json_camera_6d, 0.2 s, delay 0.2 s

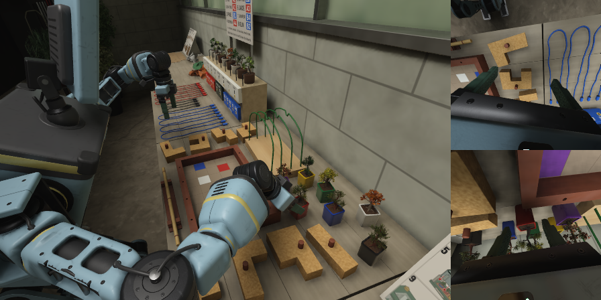R 196 154 689, 64 43 64, -44 -47 76, 64. L -243 -176 1030, 9 83 55, 6 -55 83, 110. Base. Camera 601, -8 -83 -56
{"right": {"position": [0.196, 0.154, 0.689], "rotation": [-0.629, 0.770, 0.109, -0.445, -0.472, 0.761], "gripper": 0.064}, "left": {"position": [-0.243, -0.176, 1.030], "rotation": [-0.994, 0.037, 0.102, 0.065, -0.554, 0.830], "gripper": 0.110}, "base": [0.000, 0.000, 0.000]}

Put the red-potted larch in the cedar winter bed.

{"right": {"position": [0.210, 0.164, 0.703], "rotation": [-0.628, 0.770, 0.110, -0.445, -0.472, 0.761], "gripper": 0.064}, "left": {"position": [-0.243, -0.176, 1.030], "rotation": [-0.994, 0.037, 0.102, 0.065, -0.554, 0.830], "gripper": 0.110}, "base": [0.000, 0.000, 0.000]}
